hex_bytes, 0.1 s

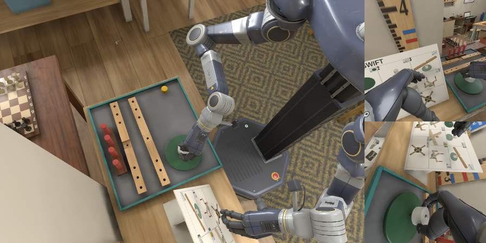R 48 907 276, -49 87 9, -18 0 -98, 39, tips 15 19 124, 23 73 125, 6 72 125, -10 43 56, -22 42 51. L 208 776 60, -19 88 43, 91 0 41, 96, tips 15 12 123, 21 -106 124, 4 -106 125, -13 -107 122, -28 -104 102. Base. Camera 985, 4 92 39, 100 -4 0

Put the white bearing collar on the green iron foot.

81080181B800800800BF7800800800800800800800800800800800800800800800800800800800800800000800800800800800800800800800800800800800800800800800800
